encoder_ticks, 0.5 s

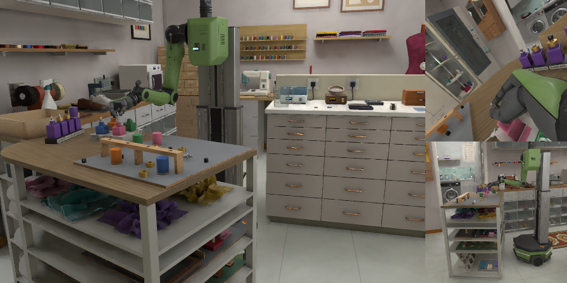R joints -2 10 107 -35 87, 578 -195 1006, 73 54 -40, 58 -81 -4, 0, tips 15 35 124, 16 57 125, 7 44 66, -10 38 62. Torso joints 825. Base. Camera 1855 872 1260, -88 -41 -24, -42 91 -2
2023,2162,3265,1648,3042,0,15,35,124,16,57,125,7,44,66,-10,38,62,825,0,0,2048

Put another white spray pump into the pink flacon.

2019,2157,3227,1689,3038,0,16,47,120,18,47,122,7,44,66,-10,39,62,825,0,0,2048
